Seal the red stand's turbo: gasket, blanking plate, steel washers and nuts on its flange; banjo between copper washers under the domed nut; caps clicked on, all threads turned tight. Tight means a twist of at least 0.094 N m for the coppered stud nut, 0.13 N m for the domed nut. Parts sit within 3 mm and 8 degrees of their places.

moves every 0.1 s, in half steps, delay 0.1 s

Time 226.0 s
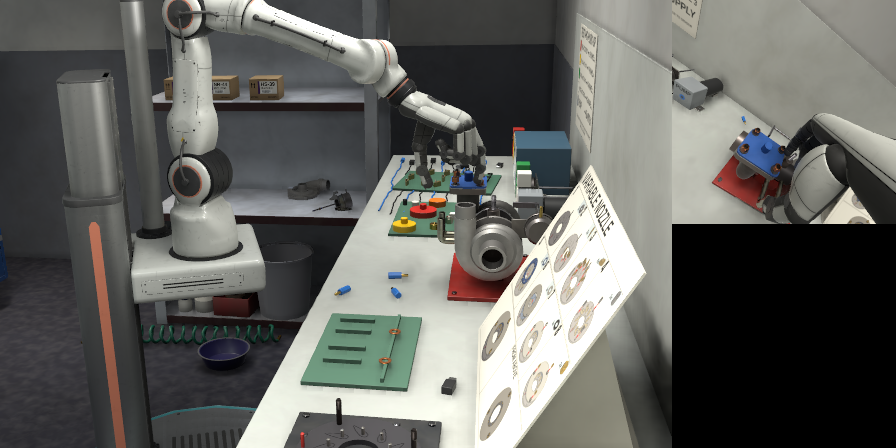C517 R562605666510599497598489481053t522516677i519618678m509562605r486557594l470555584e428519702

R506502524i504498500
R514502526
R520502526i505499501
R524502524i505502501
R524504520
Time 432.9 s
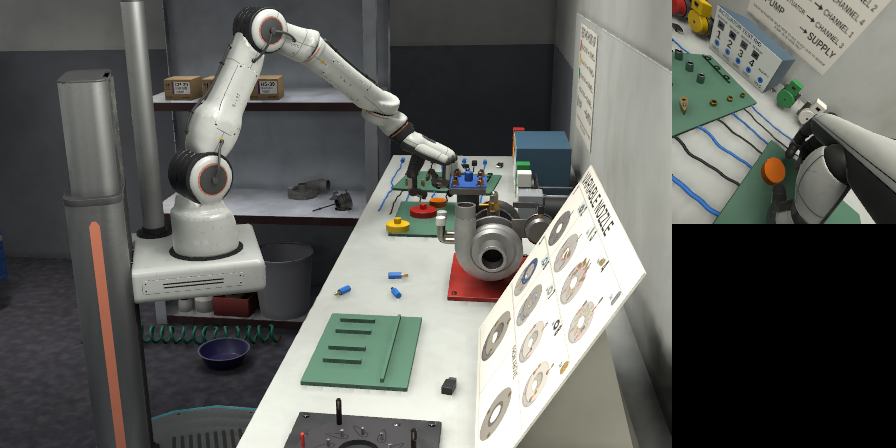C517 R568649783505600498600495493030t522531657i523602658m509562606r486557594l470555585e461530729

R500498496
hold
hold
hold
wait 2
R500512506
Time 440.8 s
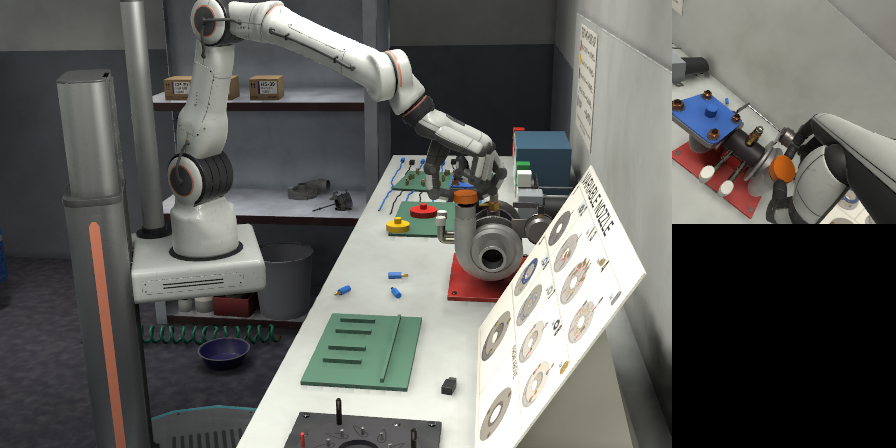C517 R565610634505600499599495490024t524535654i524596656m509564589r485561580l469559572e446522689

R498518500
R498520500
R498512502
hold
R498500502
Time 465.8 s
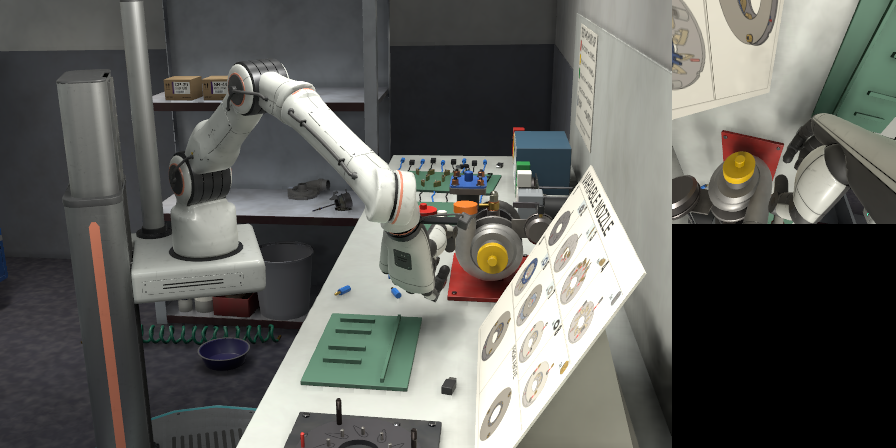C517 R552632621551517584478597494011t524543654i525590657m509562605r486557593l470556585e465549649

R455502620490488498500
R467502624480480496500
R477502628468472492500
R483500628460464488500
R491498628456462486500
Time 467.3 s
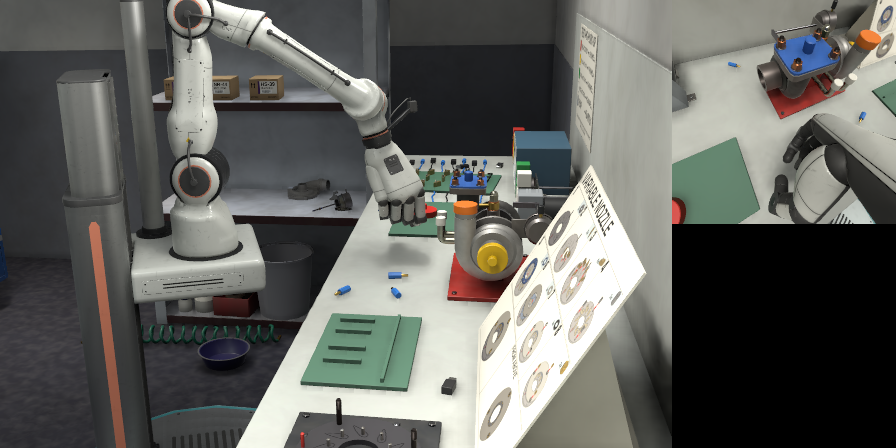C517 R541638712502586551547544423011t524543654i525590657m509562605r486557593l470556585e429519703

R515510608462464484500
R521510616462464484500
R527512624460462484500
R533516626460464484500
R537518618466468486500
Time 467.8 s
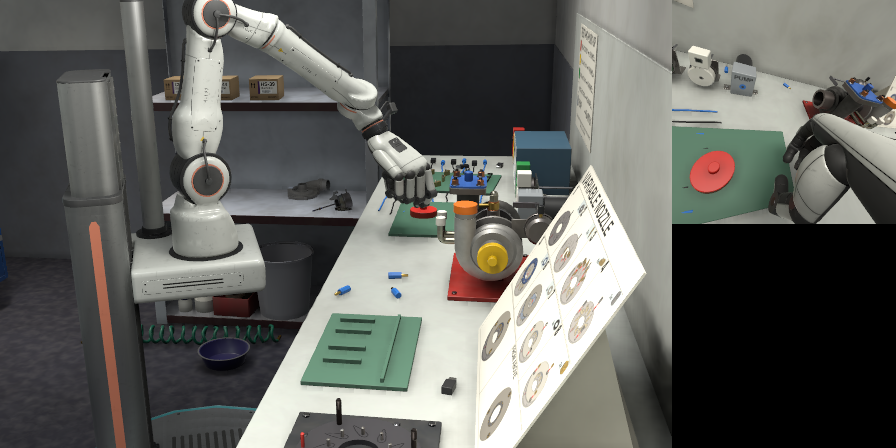C517 R548641745504599509579502438011t524543654i525590657m509562605r486557593l470556585e442521714

R535516594474476490500
R526512560484484492500
R516506530494490496500
R508502508500496498500
R502498498
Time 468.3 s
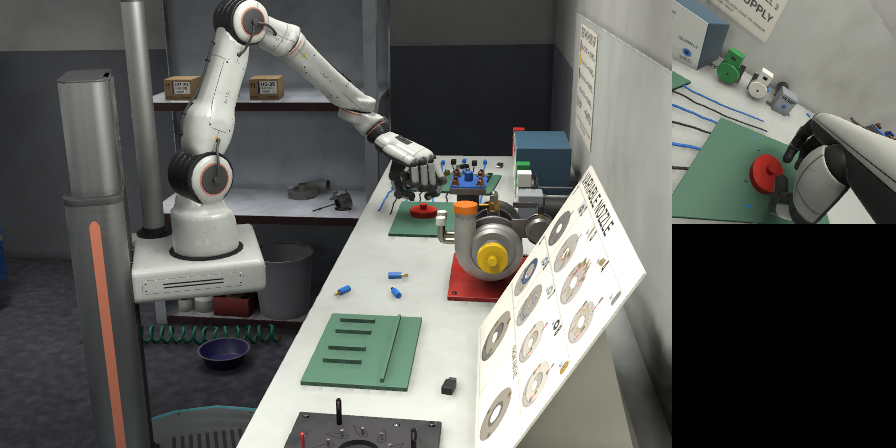C517 R555645763511599492587486453011t524543654i525590657m509562605r486557593l470556585e452525725

R500498496
hold
hold
hold
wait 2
R500498494
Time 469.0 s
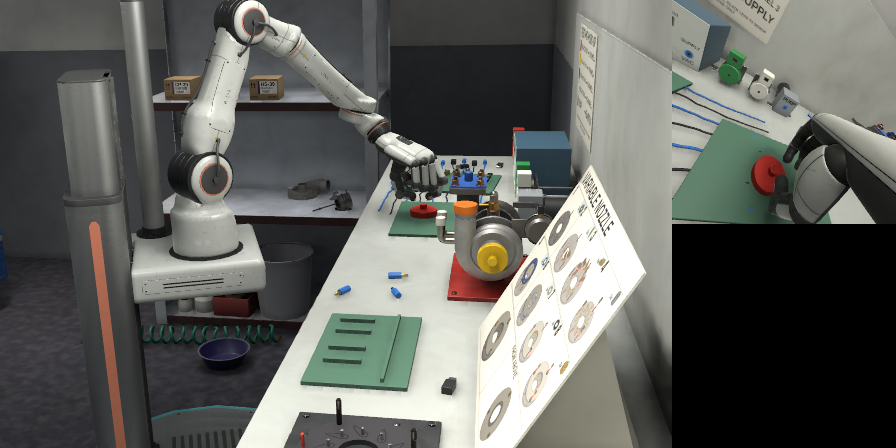C517 R556645763511599492587486454011t524543654i525590657m509562605r486557593l470556585e452525725

hold
hold
hold
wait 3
R506512506
R512526512
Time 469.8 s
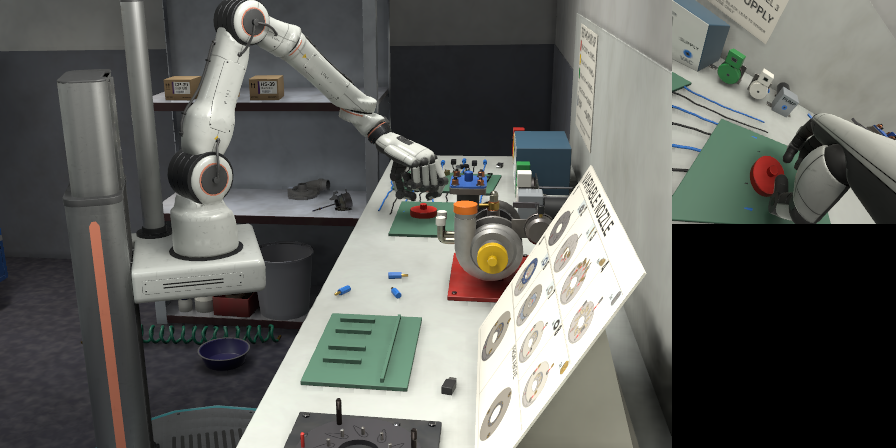C517 R556645762511599492587486453011t524543654i525590657m509562605r486557593l470556585e452525725

R512530508
R504522500
R500510496
hold
hold
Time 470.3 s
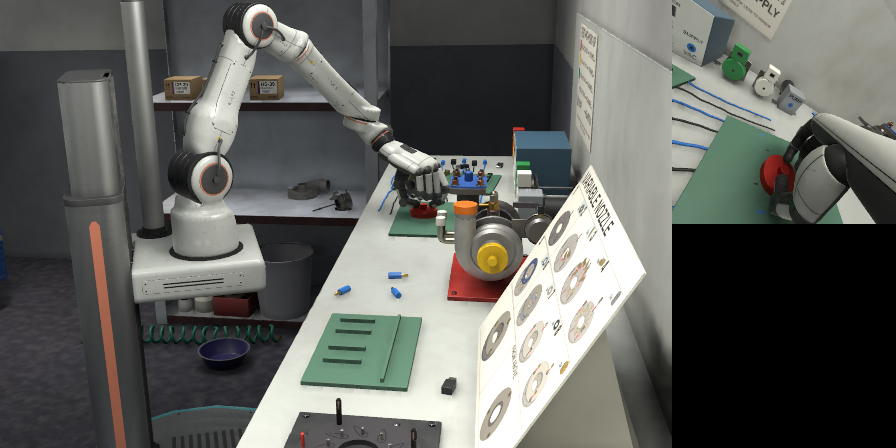C517 R558651764511599492587487453011t524544654i525590657m509562605r486557593l470556585e456528728

R498500498t500499501
Rt500502501i500497500
Rt500504501i500495500
Ri500495500
Rt500503500i501495500
Ri500500499
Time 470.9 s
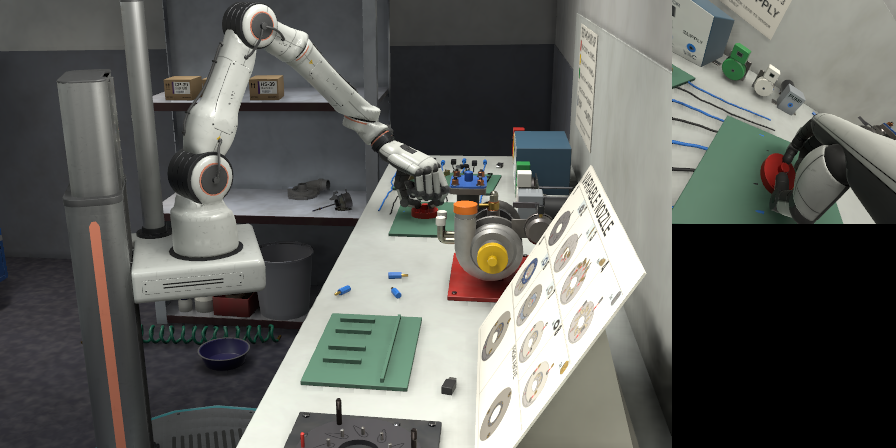C517 R558651764511599493587487453006t525547655i525587657m509562605r486557593l470556585e456528728

Rt500502500i500500499
Rt500499500i500497499
Rt500503498i501492497m500500497r500501497l500500497
Rt501507496i502488495m500499495r500500496l501500496
Rt501509496i502489495r500500496l501501496
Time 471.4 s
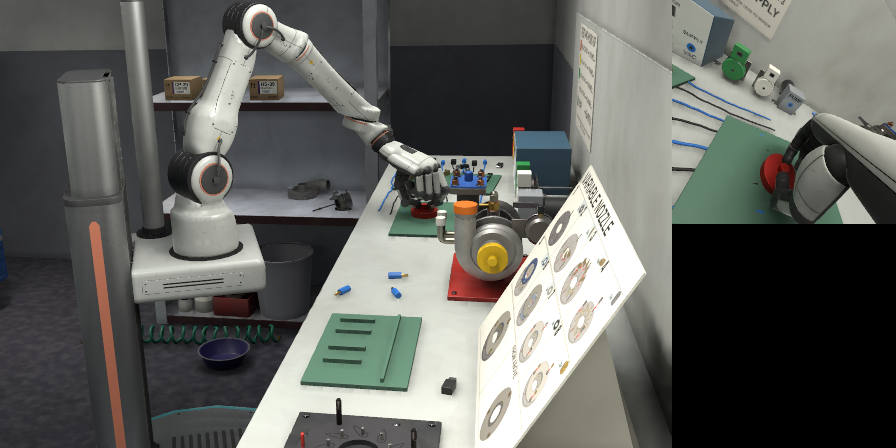C517 R558651764511599493588487453003t524549654i525585656m509562604r486557592l470556584e456528728

Rt501510496m500500495r500500496l501501496
R500494498m500500495r500501496l501501496
R500488498m500500496r500501496
R500482498m500500496r500501496l500501497
R498480498m500500496r500501496l500501497
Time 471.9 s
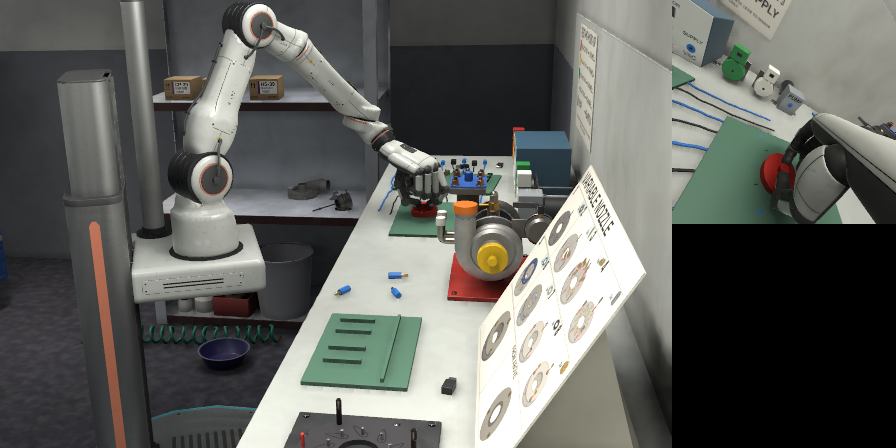C517 R558650764511599493587487453002t524549654i526583656m509561596r486557586l470557578e456528728

R498480498m500500496r500501496l500501497
R500484498m500501497l500501497
R500490498m500502497r499502498
hold
hold
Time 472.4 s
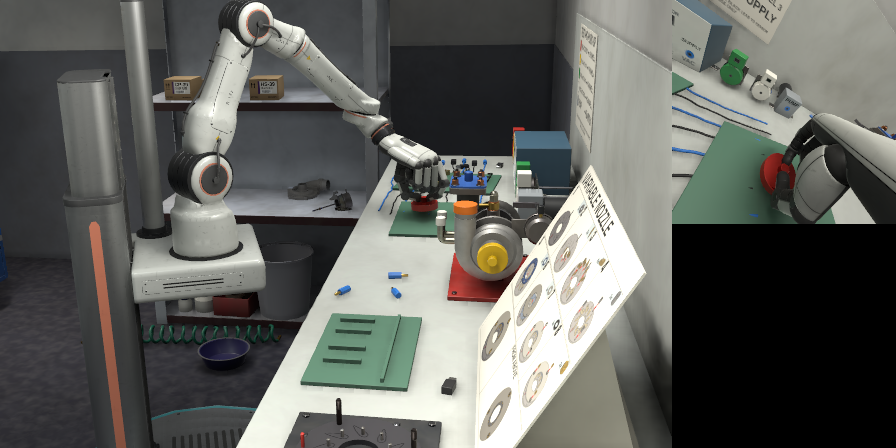C517 R558646764511599492587486453002t524549654i526583656m509563590r486559580l469559573e454527726

Ri501491497m500501499r500502499l500501499
R500496496498500500500
R510494480492498504500
R520490462482494510500
R532486440470490516500
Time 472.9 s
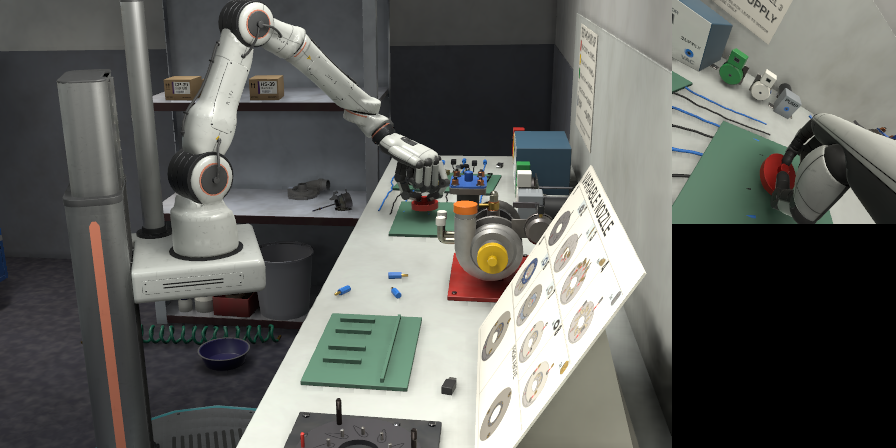C517 R559646762510599490588486454003t524549654i526583656m509564589r486561579l468560572e454527726

R539484430460486522500
R543484426454486526500
R541486430452484526500
R537488434450484526500
R535488434448484526500
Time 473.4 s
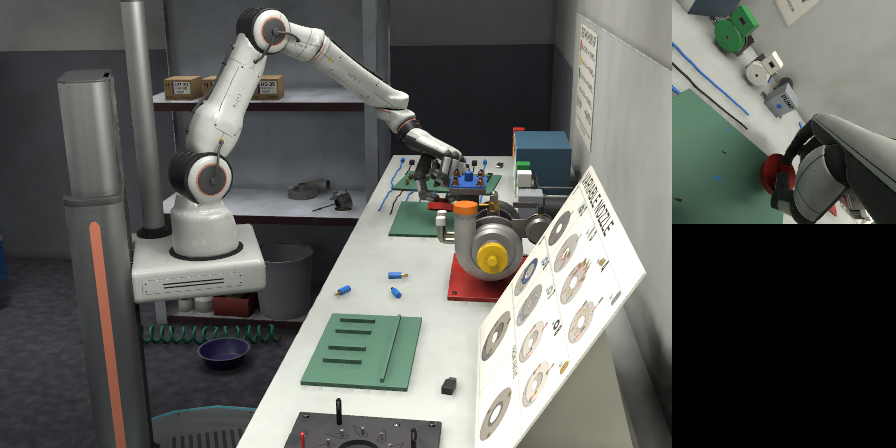C517 R569641741491587452596494472003t524549654i526583656m509564589r486561579l468560572e467534729

R535490436448484526500
R533492436450482526500
R533494436450482526500
R533494434448482524500
R533494430448482526500
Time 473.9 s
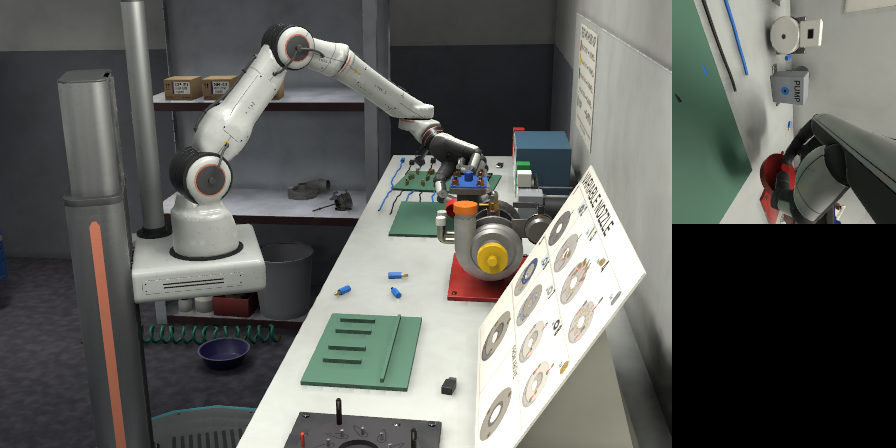C517 R577637724483557420599508485003t524549654i526583656m509564589r486561579l468560572e477542733

R533494426448484526500
R535492420452484524500
R533492420456484522500
R527492434466488518500
R518494456480492510500
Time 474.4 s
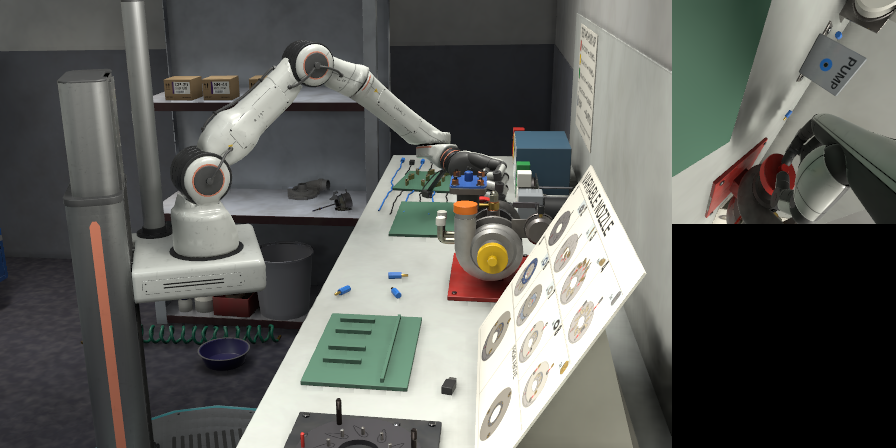C517 R588633700488509401595529491003t524549654i526583656m509564589r486561579l468560572e489552731

R510496476490494504500
R502496490
R500498496498498500500
hold
Rt503511495
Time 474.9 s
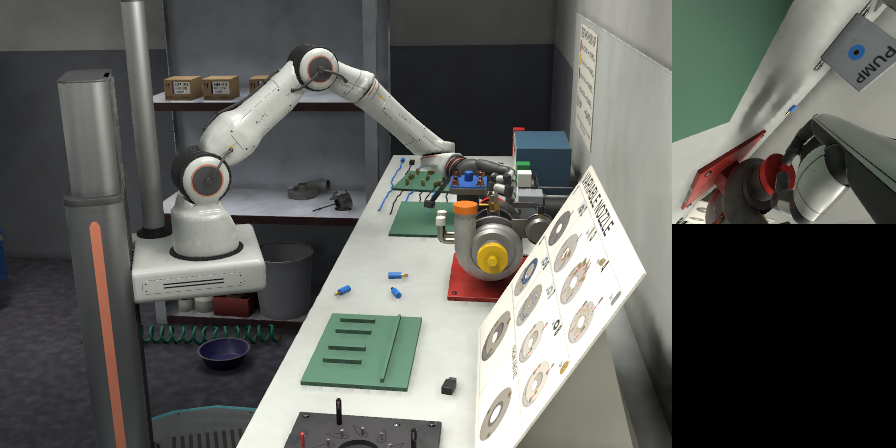C517 R590632696491501400594532492003t524549654i526583656m509564589r486561579l468560572e490553730

hold
hold
hold
hold
R496500500
hold
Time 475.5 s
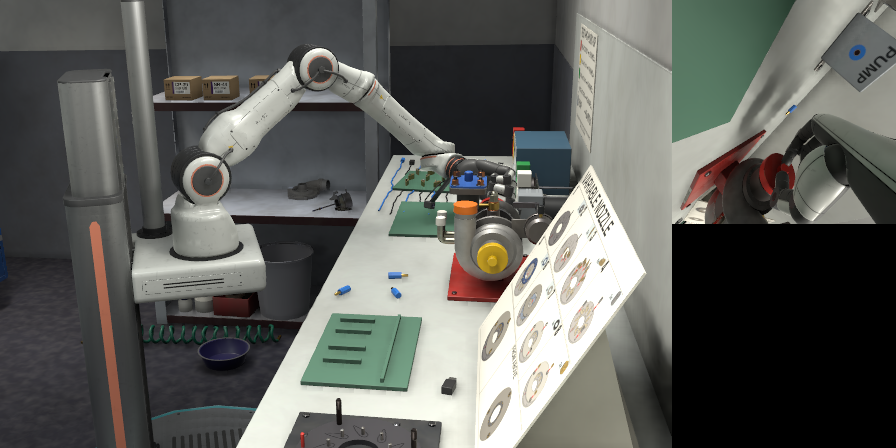C517 R590632696491501400594532492003t525549654i526583656m509564589r486561579l468560572e490553730

R498498500
hold
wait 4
R498498492
R496498484
R496498480
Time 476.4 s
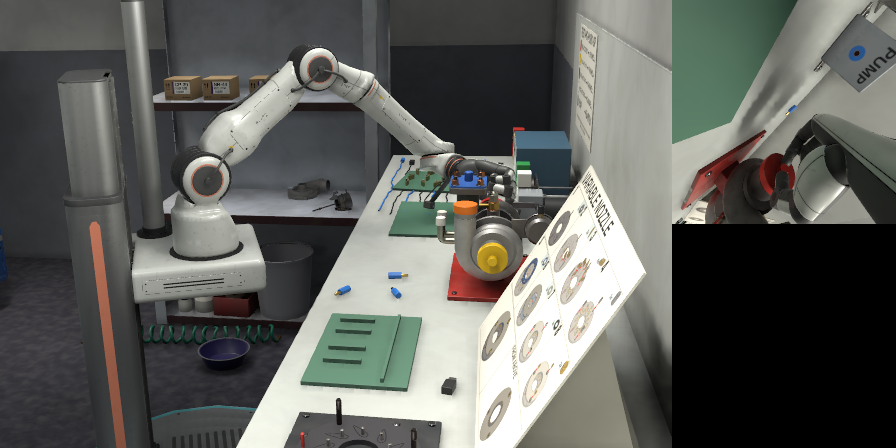C517 R590632696491501400594532492003t525549654i526583656m509564589r486561579l468560572e490552730

R496498480498498500500
R496498480
R494498480
R496498486
hold
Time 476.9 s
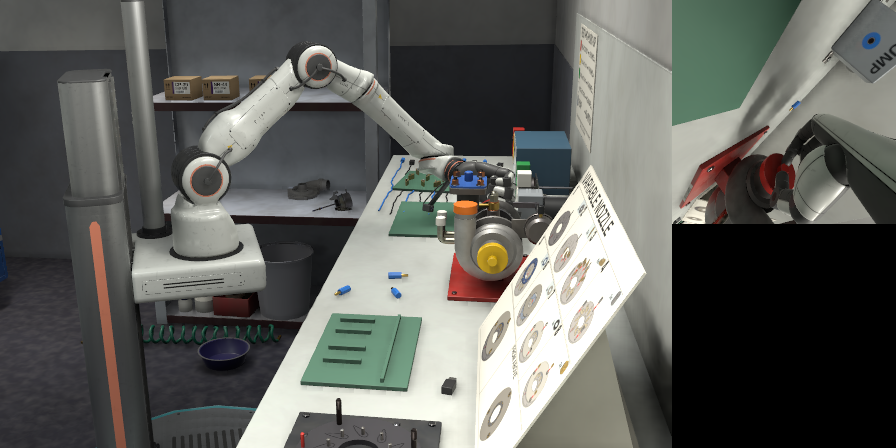C517 R589632691492500400594532493003t525549654i526583656m509564589r486561579l468560572e489551728

hold
R496498492t501512494i502489495
R496498486t502515493i503487494
R496498480
R494500474
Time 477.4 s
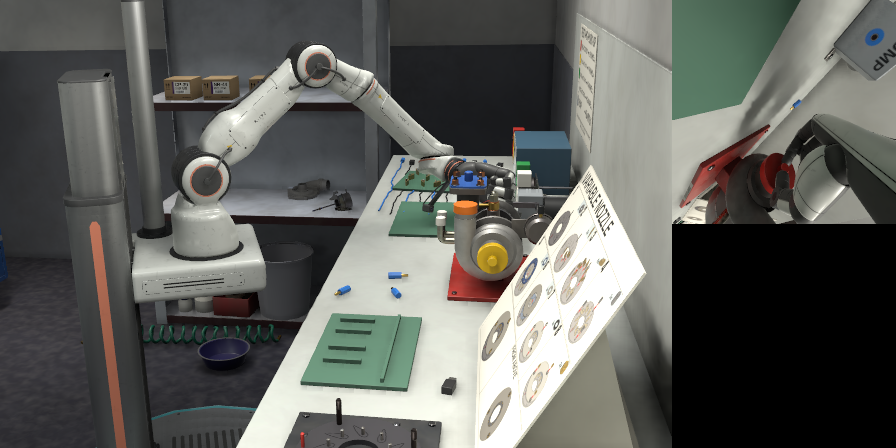C517 R589632690492500400594532493003t525550653i526583656m509564589r486561579l468560572e489550727

R494500472
R494500470t501514495i502485493
hold
hold
R494500480
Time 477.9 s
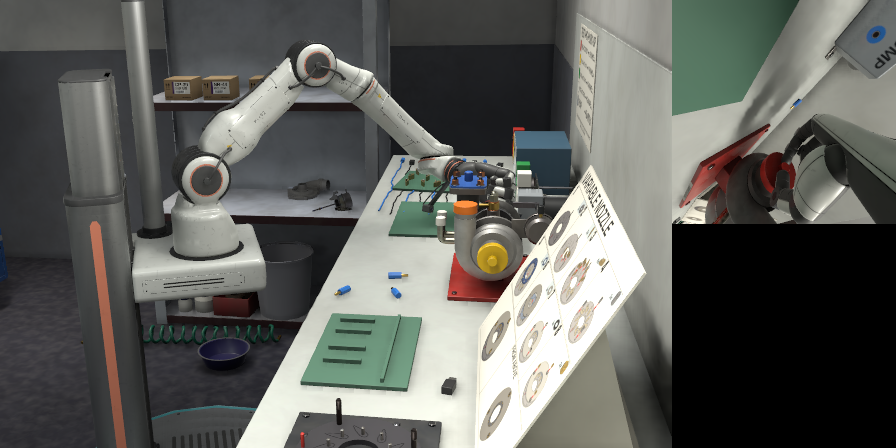C517 R589632689492500400595532493002t525550652i527583655m509564589r486561579l468560572e489550727

R496498486
R498498492
R498498498
R498498502
R498498502
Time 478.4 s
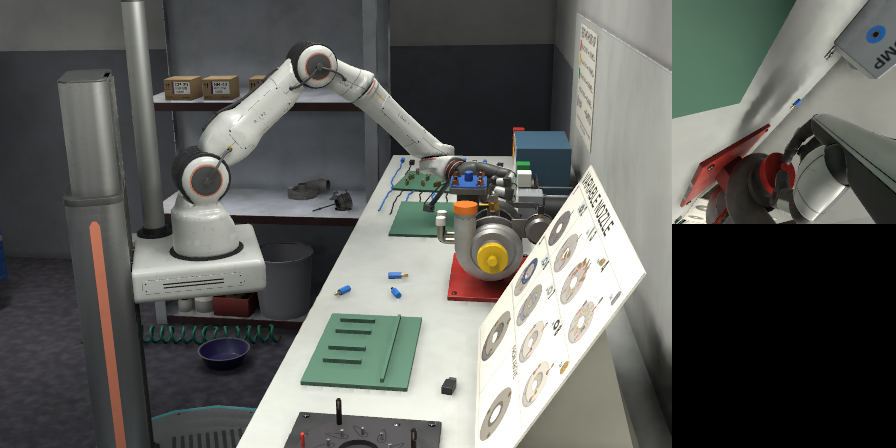C517 R589632690492500400594532492002t525550654i527583656m509564589r486561579l468560572e489551727

R498498502
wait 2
Rt500507496i500492496
Rt500500499i500499500
R498498502t500499500i500501500
Rt501498500i501501500
Rt500498500i500502499
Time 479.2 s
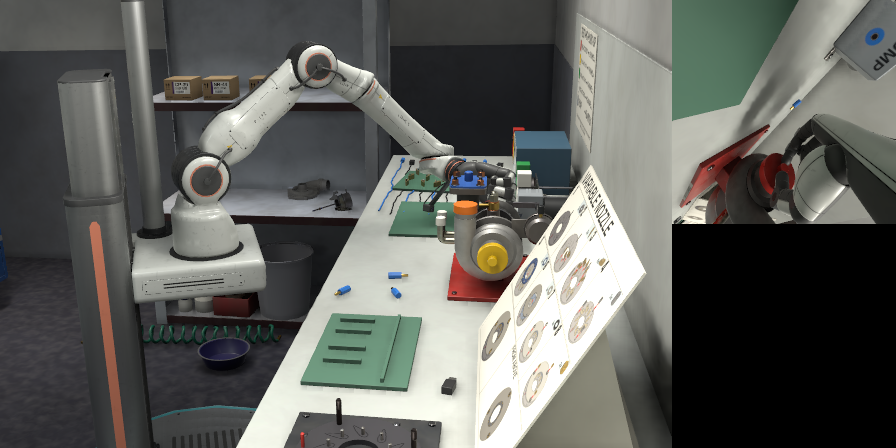C517 R589632690492500400594532493004t525549654i527585657m509564589r486561579l468560572e489551728

Rt500497500i500502499
Rt499492500i498508499m500498506r500498505l501498504
Rt498487501i497513500m500497510l500499505
Rt498488502i497512500m500497511r500497509l500498504
Rt499493501m500500509r500499506l502497505
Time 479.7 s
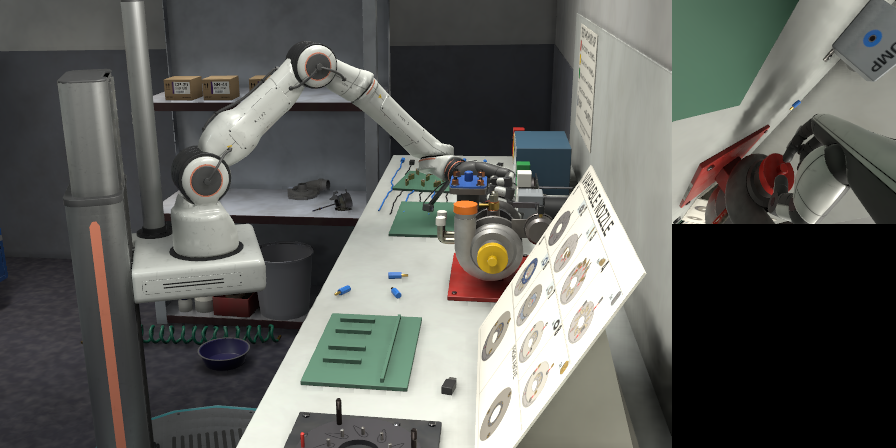C517 R589632690492500400594532493020t524537655i524597656m509561597r486559584l468558576e489551728

Rt500497500m500501506r500500505l502497505
Rm500501504r500500503l501500503
Rt500500499r500500503l500500503
hold
R500498504r500499502l500500503
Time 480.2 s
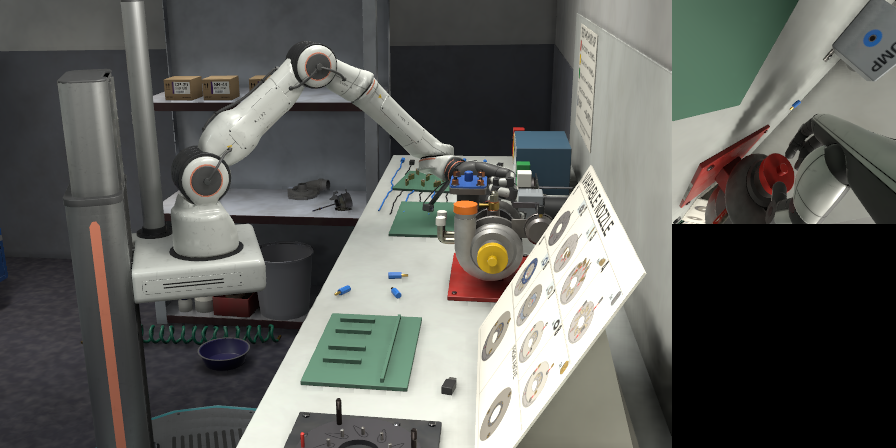C517 R589632690492500400594532493028t524532655i523601656m509562605r486558591l470556582e489551728

R500498516
R496492530r500499501
R492478544
R484462554
R474448558
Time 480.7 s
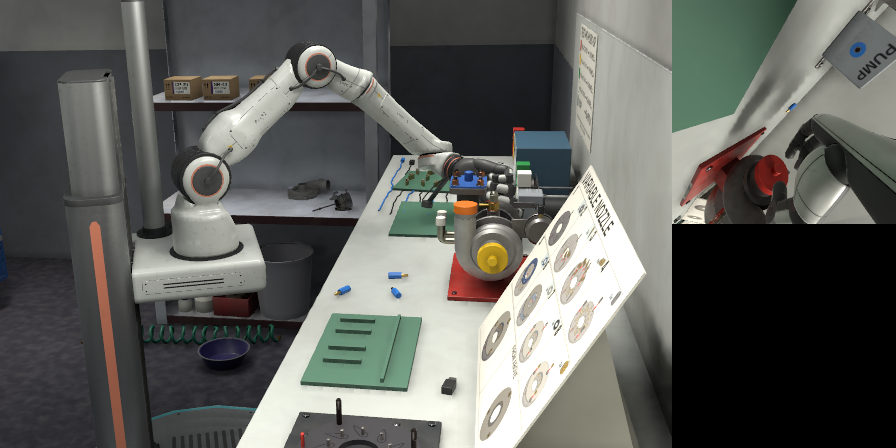C517 R589629698492500400594532493027t524533654i523601656m509562605r486557594l469556584e487550731

R472448552
R478462538
R486478520
R494488508
hold
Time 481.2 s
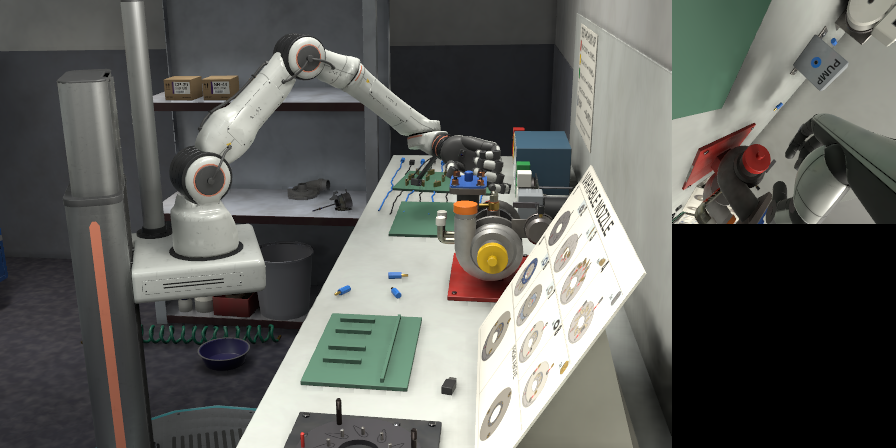C517 R584619709493500400594532493027t524533654i523601656m509562605r486557594l469556584e482546734

R498498498
hold
hold
hold
hold
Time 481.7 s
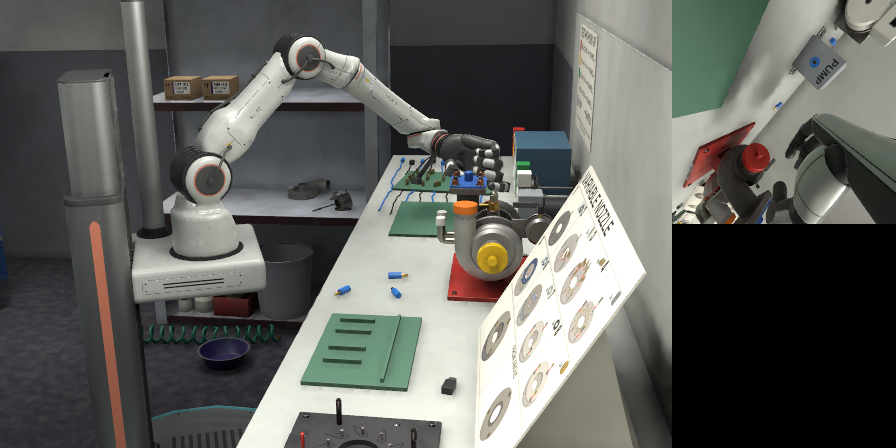C517 R584619709492500400594532493027t524533654i523601656m509562605r486557594l469556584e482547734

hold
hold
hold
hold
hold
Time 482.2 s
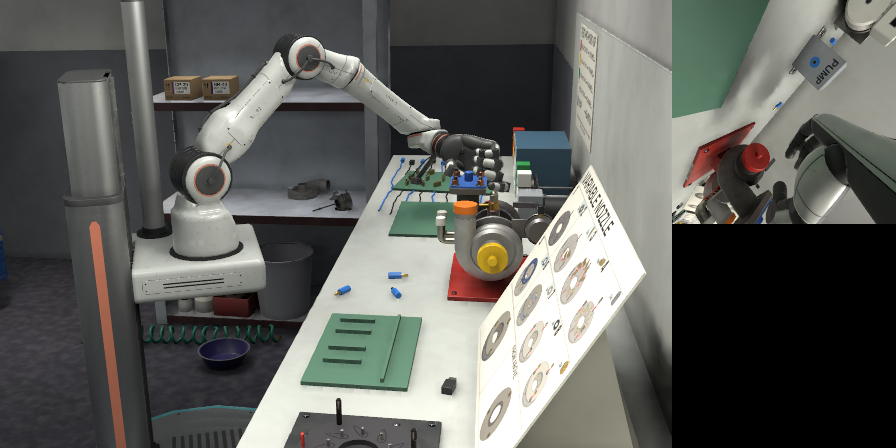C517 R584619709492500400594532493027t524533654i523601656m509562605r486557594l469556584e482547734

done
